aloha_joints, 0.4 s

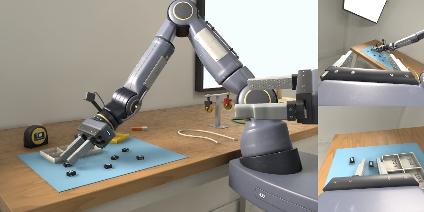R joints 44 26 12 111 117 18 19, 540 -409 23, 81 6 -58, 7 -100 0, 32. L joints -13 4 -13 138 101 54 45, 382 34 217, 48 -87 -9, -83 -49 26, 110. Torso joints 453. Camera 807 372 280, -57 -81 -15, -82 58 0
[-0.233, 0.072, -0.227, 2.417, 1.770, 0.939, 0.792, 1.00, 0.773, 0.461, 0.209, 1.930, 2.035, 0.311, 0.339, 0.29, 0.453]

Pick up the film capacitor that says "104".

[-0.233, 0.072, -0.227, 2.417, 1.770, 0.939, 0.792, 1.00, 0.767, 0.470, 0.196, 1.931, 2.053, 0.321, 0.320, 0.09, 0.453]
